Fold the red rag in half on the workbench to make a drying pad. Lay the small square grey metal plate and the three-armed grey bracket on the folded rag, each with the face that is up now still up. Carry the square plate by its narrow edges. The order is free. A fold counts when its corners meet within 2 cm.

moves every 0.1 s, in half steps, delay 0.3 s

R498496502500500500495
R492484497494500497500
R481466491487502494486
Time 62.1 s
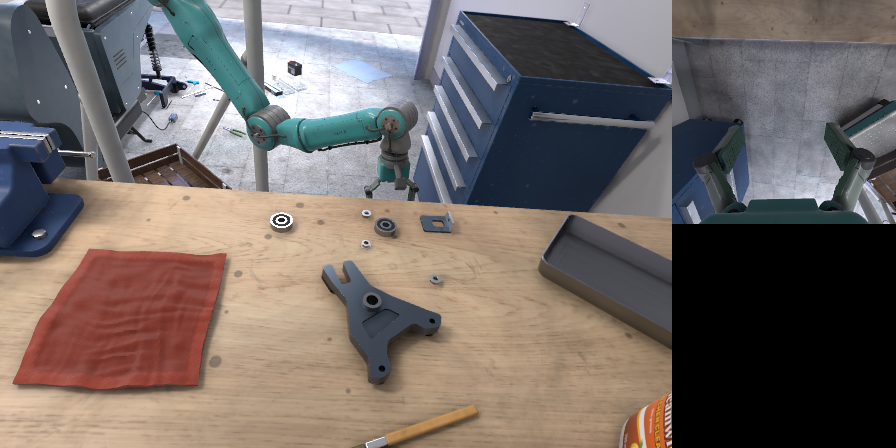C543 R552654440510599491401510490096

R471442482479504490500
R460422474472506489491
R455412469468506486500
R451410469468506486490
R447412466468506486500
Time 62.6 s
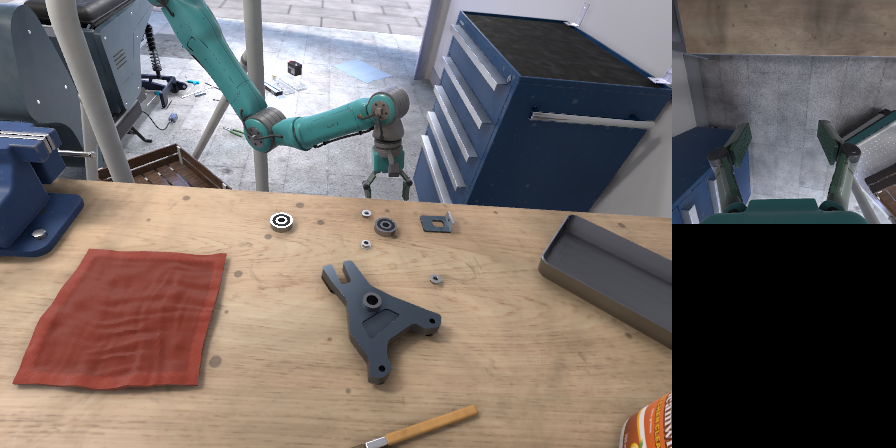C543 R547645437516597479401514491080

R442412463468506486491
R436418460470508488500
R431422457471510491492
R425430456473510493500
R421438453476510496494
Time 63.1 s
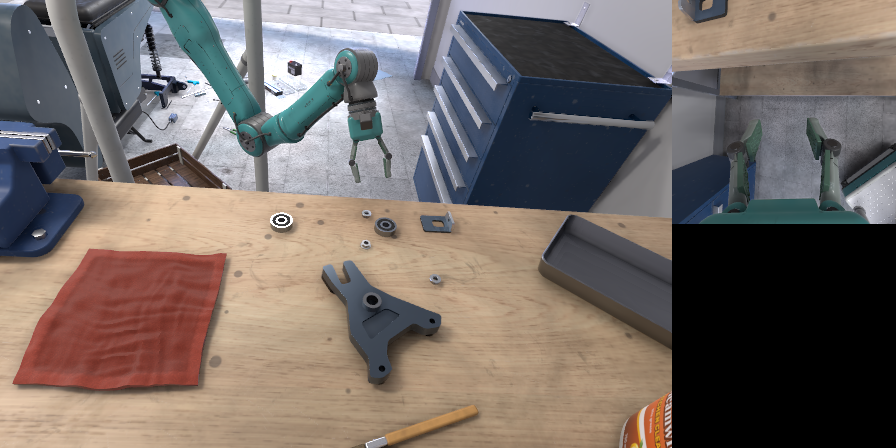C543 R533621428526583451404525491057

R417446451480510498500
R414454448484510499496
R410462445486512501500
R408470445489512504497
R406480446493512507500
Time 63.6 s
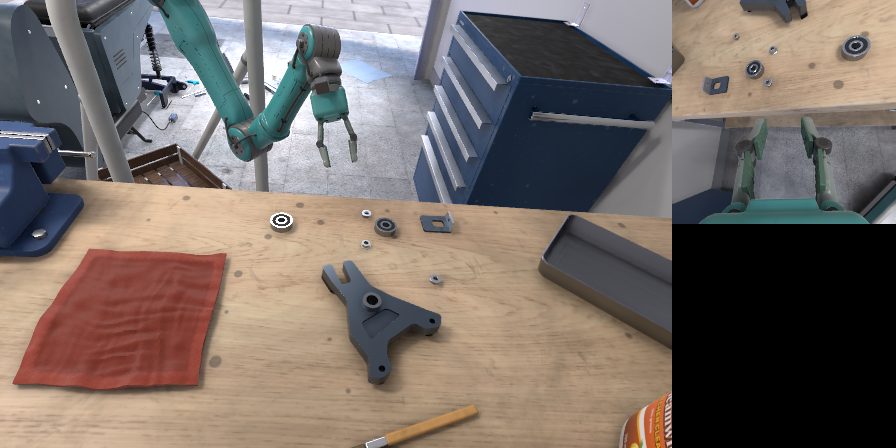C543 R512605415525569432404528493042

R404488446494514509497
R404492444494514509500
R406496444496514509500
R406498446498514512500
R404496446496514511495
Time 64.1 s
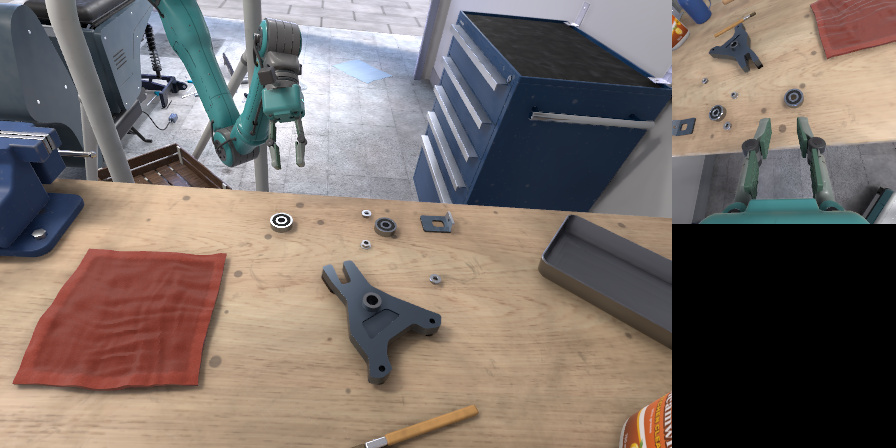C543 R487599400513564425403523502034

R404496446496514509500
R404496446496514509500
R406496446496512511500
R406496446494512511495
R404496444494514509500
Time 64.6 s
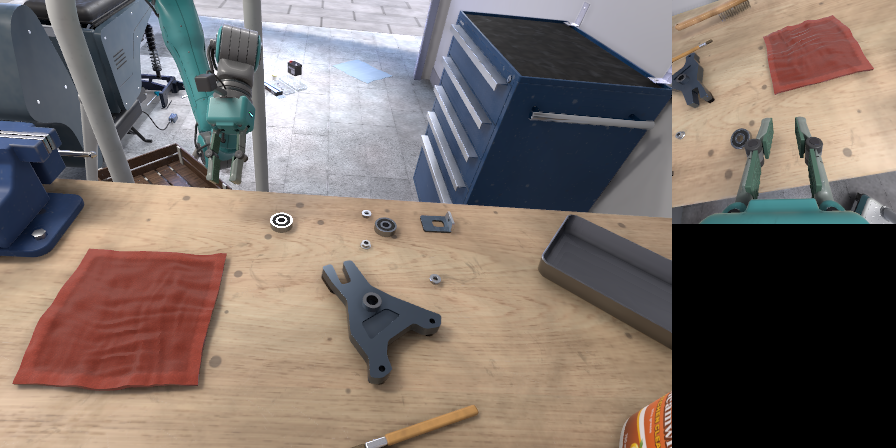C543 R461599384498563422402514514029

R404496446494514509500
R406496446494514509497
R408498447492512511496
R417510451492510509500
R431528457495510507500
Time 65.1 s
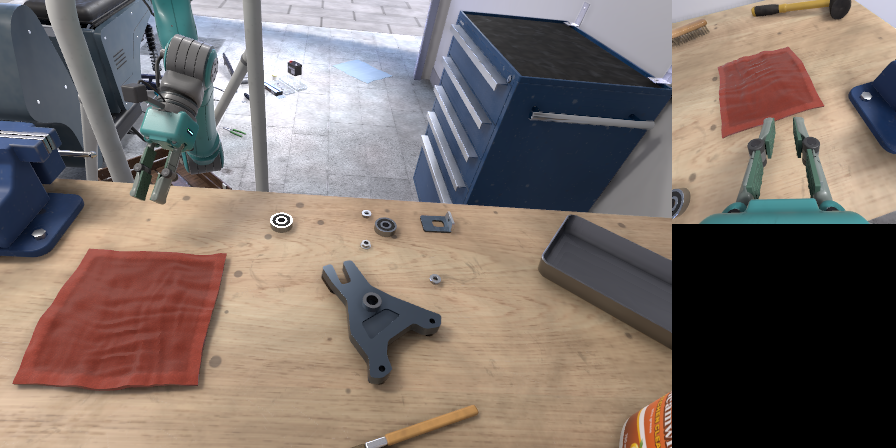C543 R435599369483559421403505525022

R453540469497506506500
R477544482
R491534492
R498514500498502500500
hold
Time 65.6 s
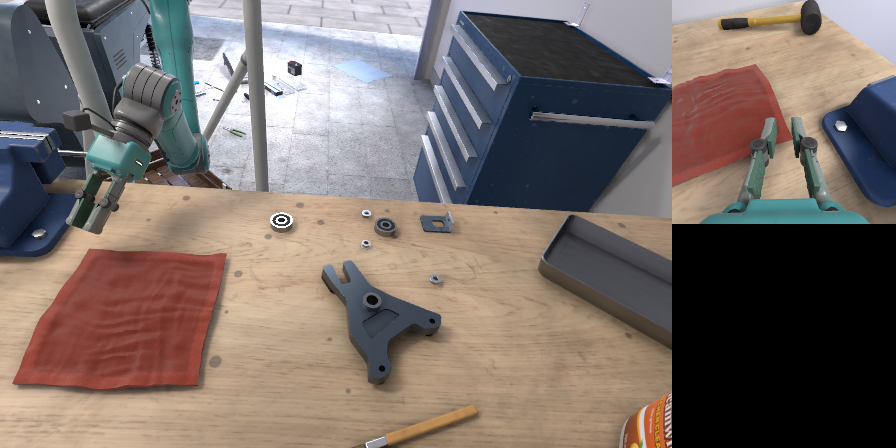C543 R417606357473554421405500533020

hold
hold
R500496502
hold
R499494504
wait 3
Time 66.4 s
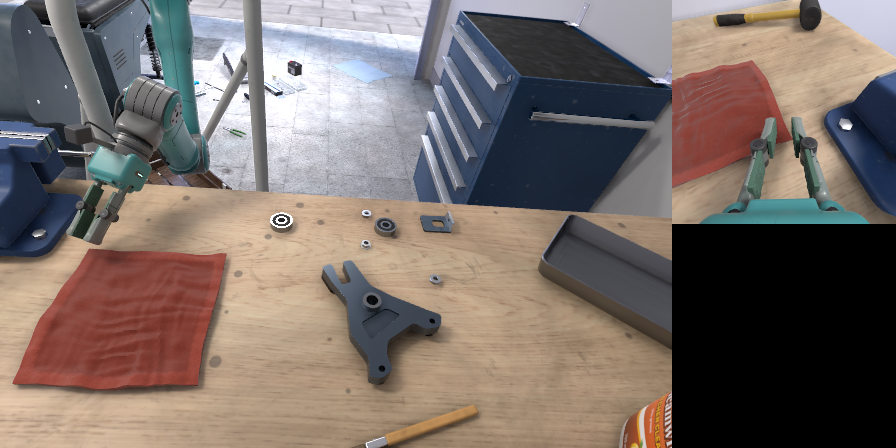C543 R416609356472554420406500533020

R498508498
R499520494
R499526494
R499526496
R498520498
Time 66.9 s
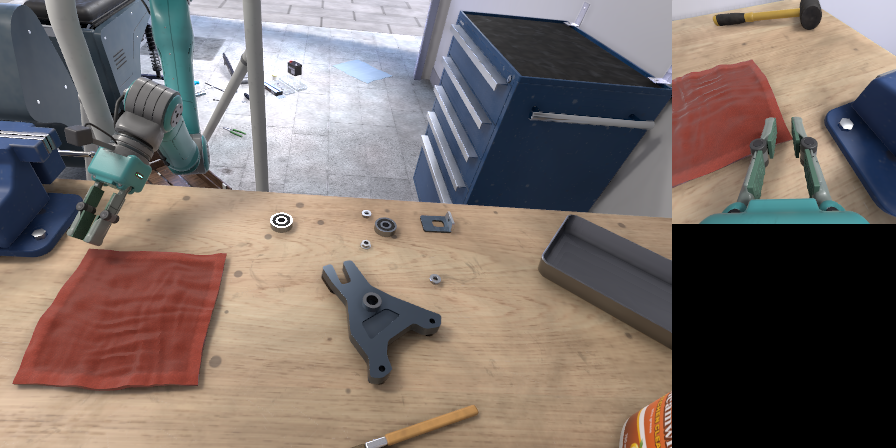C543 R416610356472554420406500533020

R500514500
R500508502
hold
hold
R500502502500498500492
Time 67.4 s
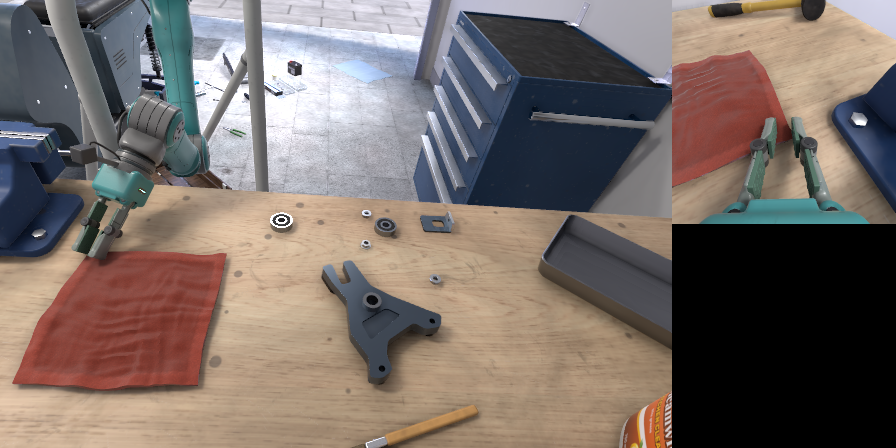C543 R416616354472553420406500533020

hold
R498502502502500500500
hold
hold
hold
R500502502500500500496
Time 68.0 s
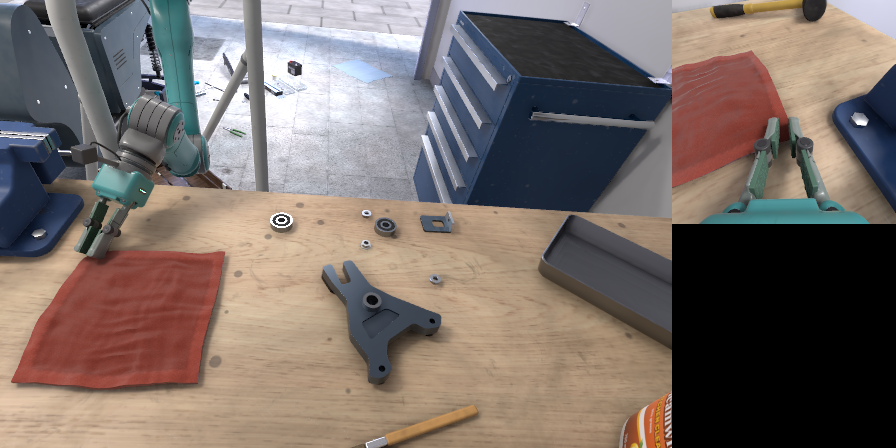C543 R416616354472553420406500533012

hold
hold
hold
hold
R497502504
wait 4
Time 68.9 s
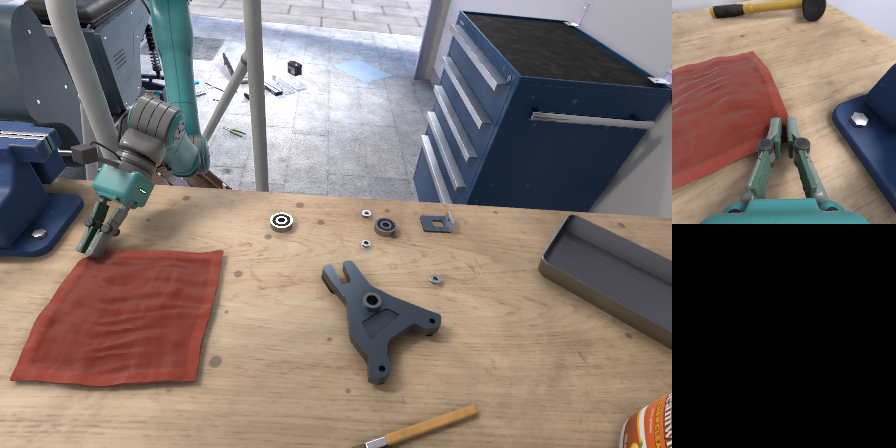C543 R416616354472553420406500533007

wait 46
R498494502
R500482500502500500500
R505462493502496500495
R513444486500490500500
R523434484500486500500
R535432486500486500500
R547436488500486500500
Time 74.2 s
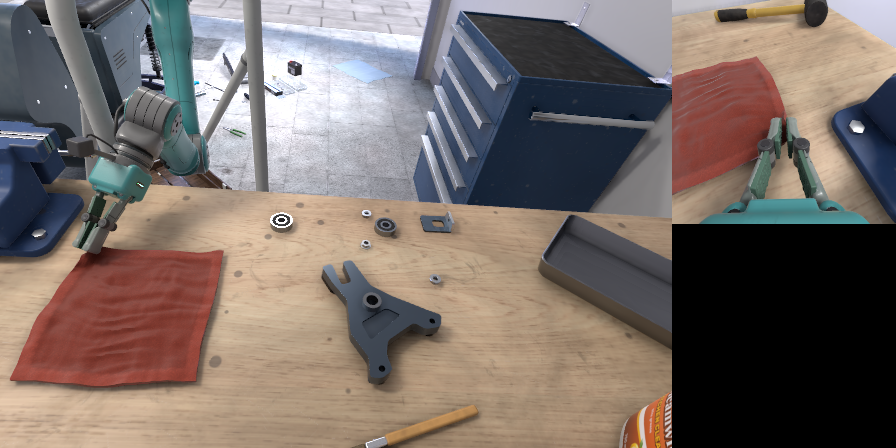C543 R417611353474553420405500531006

R556442492500484500500
R566454496500484500500
R573466501498484500500
R576480506498484498500
R577494512500484498500
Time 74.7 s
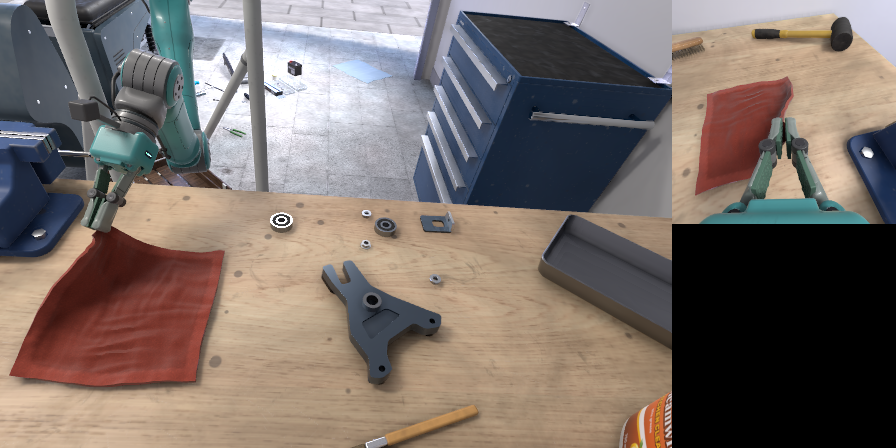C543 R430595349485554417402500517003

R574510516500484500500
R570522519500486500500
R556526518500488500500
R540522513500490500500
R521510508
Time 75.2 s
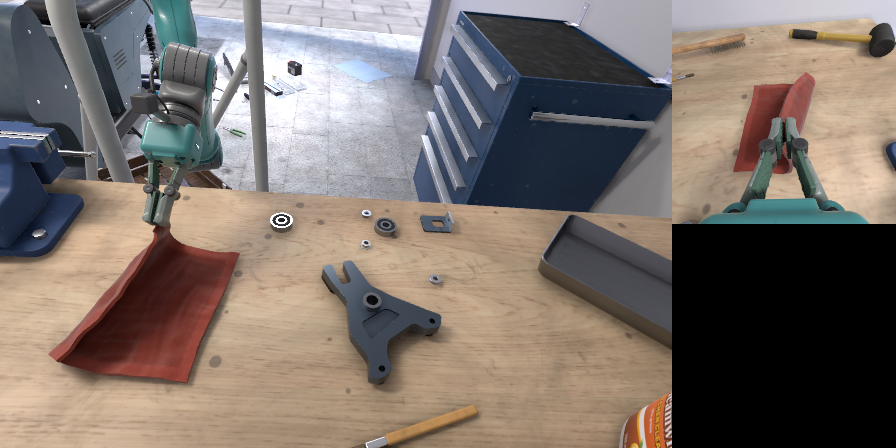C543 R450593351497553416400500503003

hold
hold
hold
hold
hold
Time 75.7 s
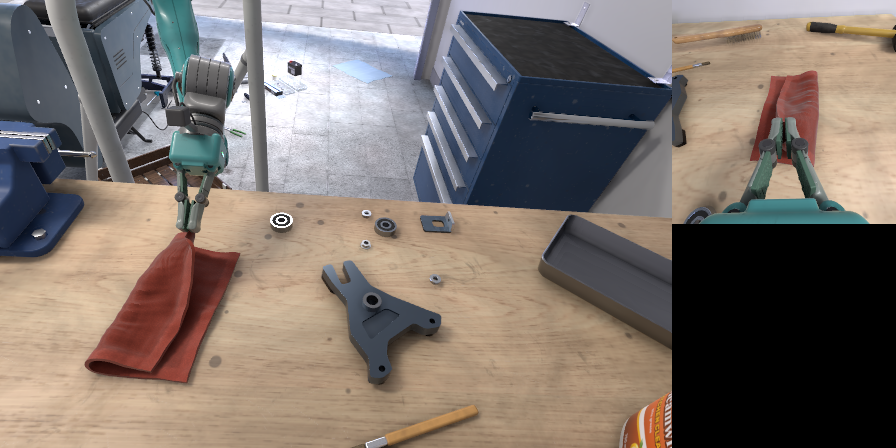C543 R458598353501554416400500498003

R498498502
hold
R498498502
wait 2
R515504505500492500500
R531512506500488500500
R541520507500486500500
R543524510498484498500
R532526514498488498500
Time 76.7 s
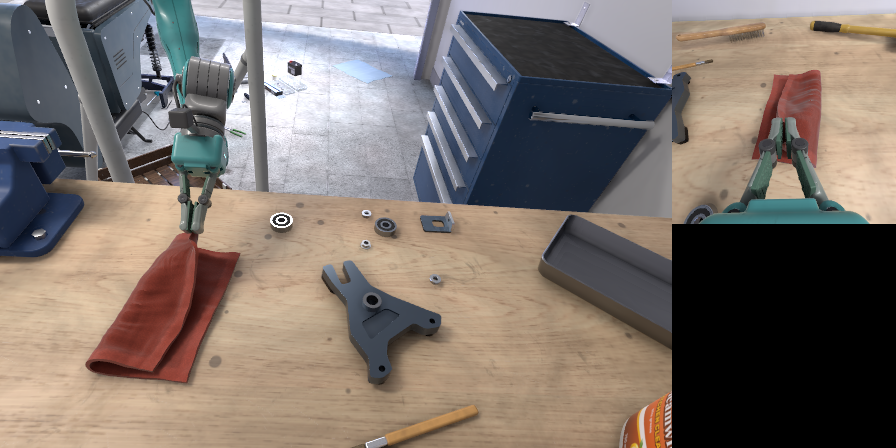C543 R460599354504554416400500495003

R522528514500494500500
R514528515
R508524512
R503514509
hold
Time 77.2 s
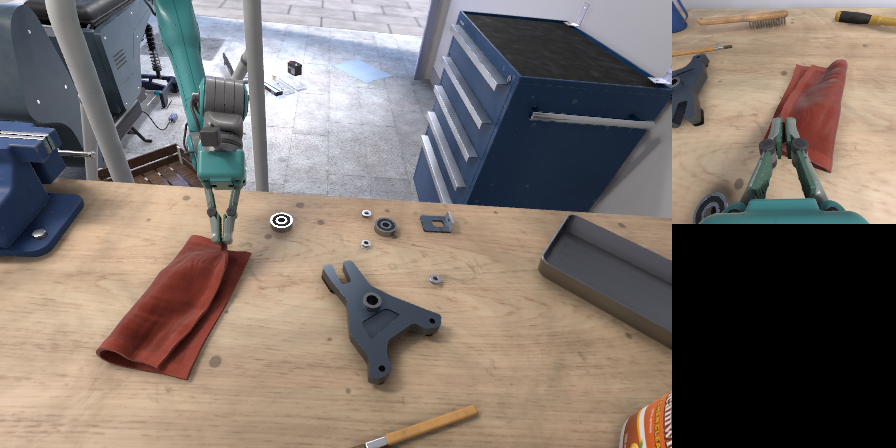C543 R469607356512554416401500486003

hold
hold
hold
hold
hold
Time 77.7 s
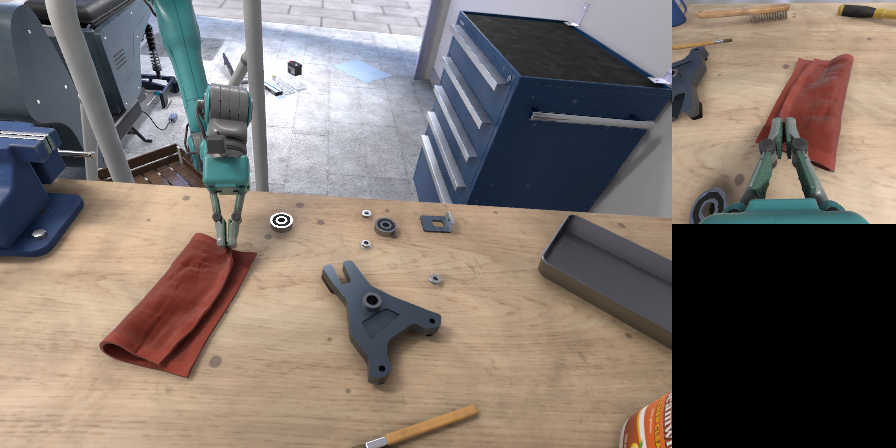C543 R470609357512554416401500486003

R497480504
R493460505
R487444506
R481438507
R474436510
R470442511
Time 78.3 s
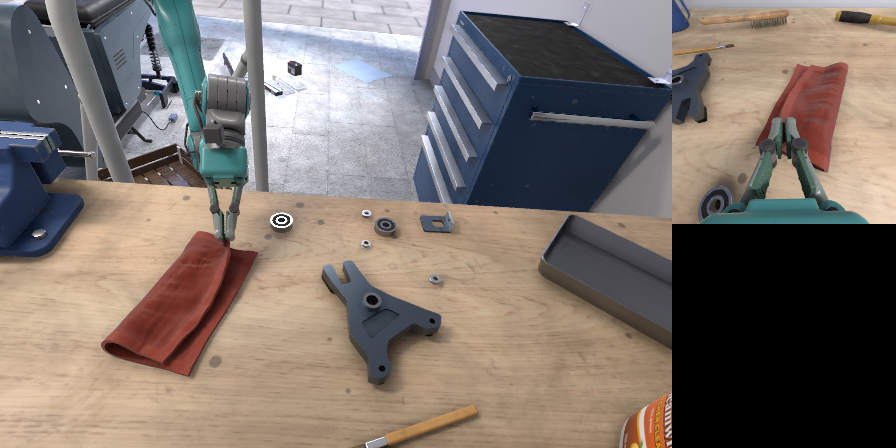C543 R469604358512554416401500486003

R470452509
R474466508500502500500
R485480505
hold
hold
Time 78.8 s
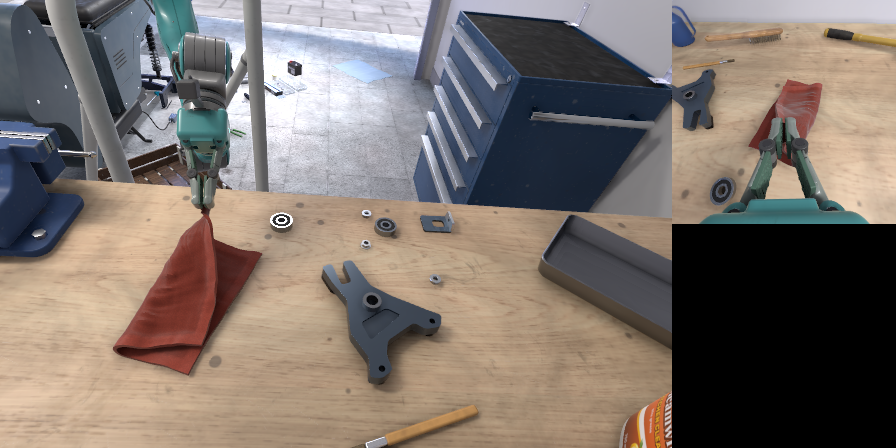C543 R462590360512554416401500486003

R500498502
hold
hold
hold
R502498502
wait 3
R513510496
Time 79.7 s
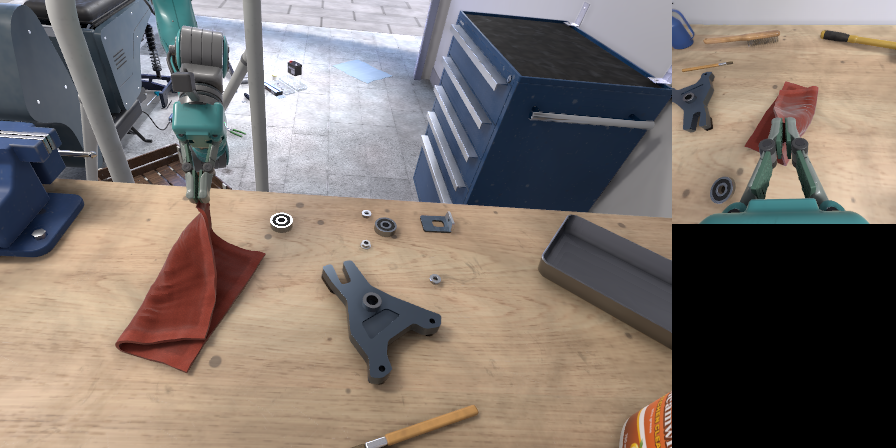C543 R461589360511554416401500487003

R530524491
R541534487498498500500
R545540488
R542540491
R539540497500498500500
R533540500
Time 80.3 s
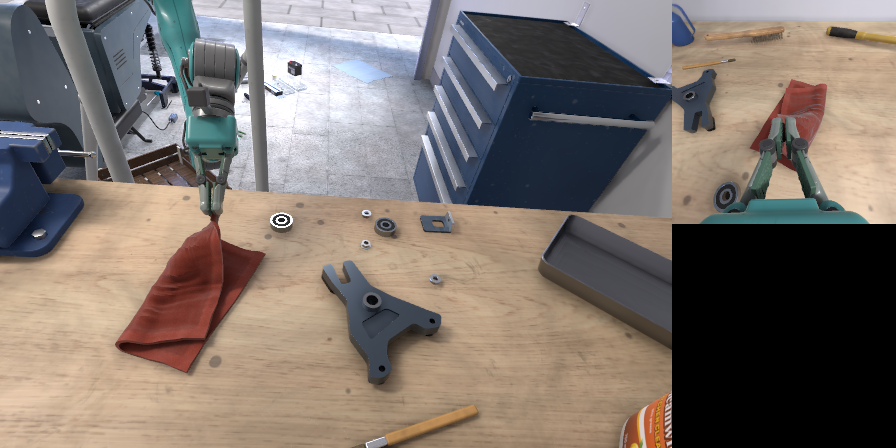C543 R467594358511554416401500487003

R528538501
R526532503
R522528504
R513516504
R504502503
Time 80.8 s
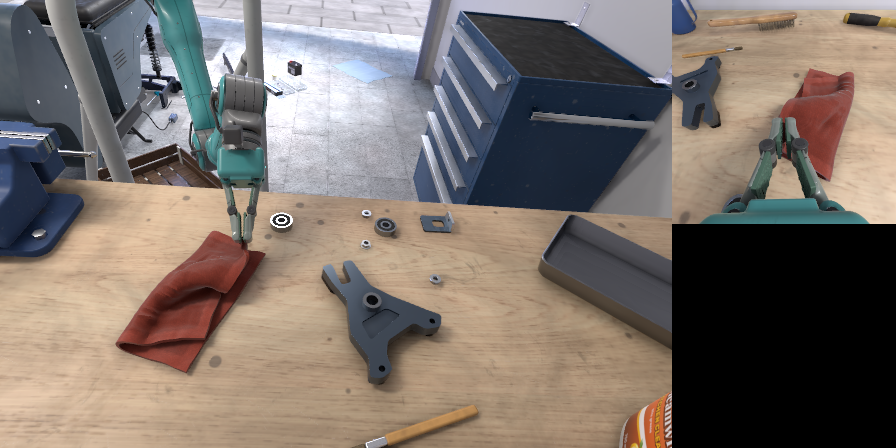C543 R477605356512553416401500486003

hold
hold
hold
hold
hold
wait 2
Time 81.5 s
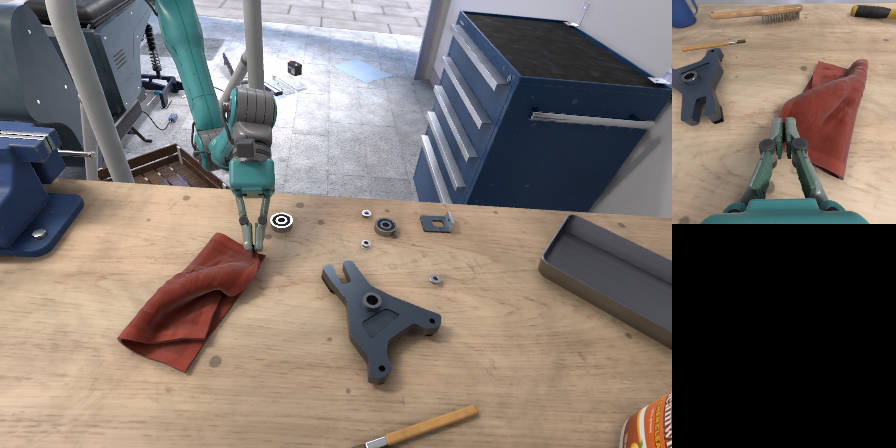C543 R480610357512553416401500486003

R495504507
R492510511500500500516
R494508509
hold
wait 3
R498496502
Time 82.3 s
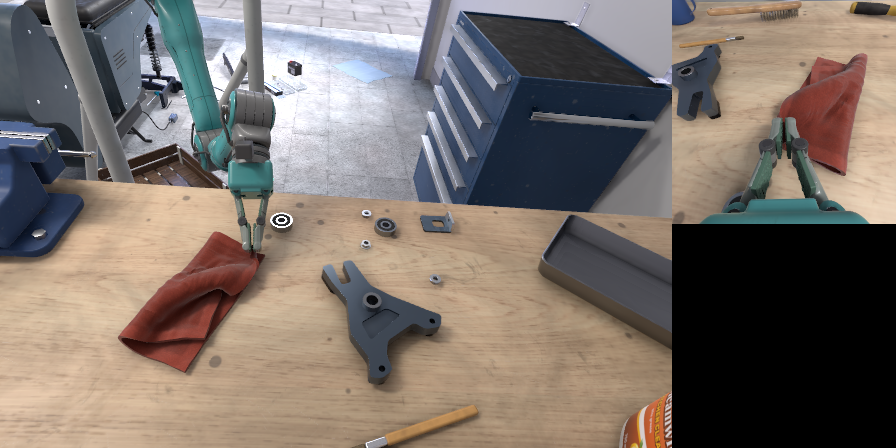C543 R479611358512553416401500486006

R498484502
R500470502
R500464502
R500468502
R498480502
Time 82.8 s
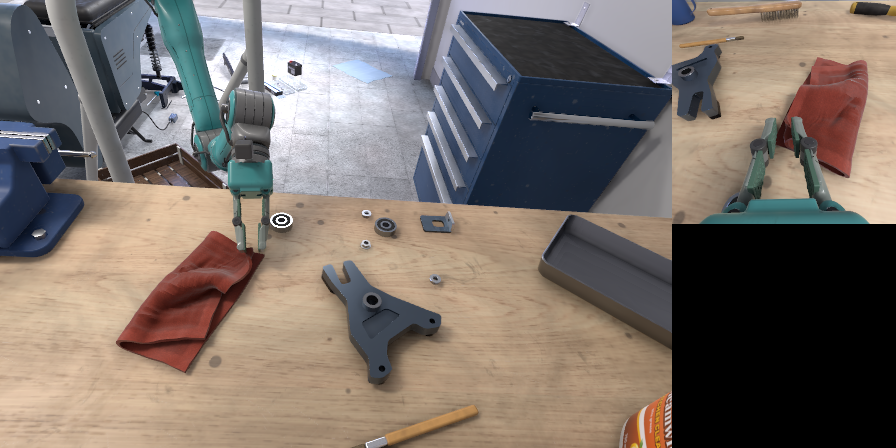C543 R479610358512553416401500486019

hold
hold
R500496502
R502498502
R510510510
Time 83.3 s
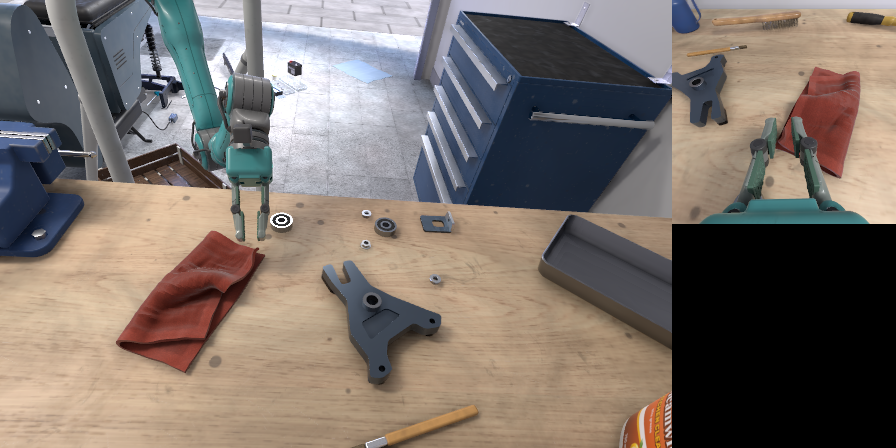C543 R479605358512554416401500486019

R519524518
R521532516
R519534507
R518532503
R516520503
R508484501
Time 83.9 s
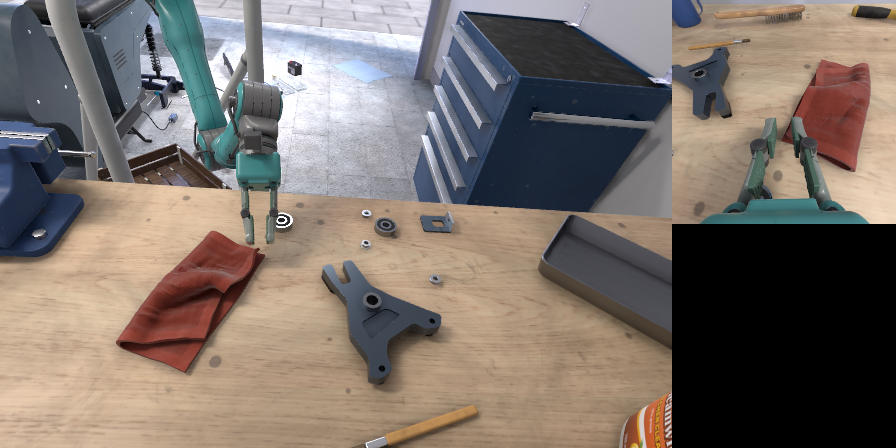C543 R483609360512553416401500486019

R501448496
R489430480502506498500
R479430460506514499500
R465452433510524500500
R457478413510530500500
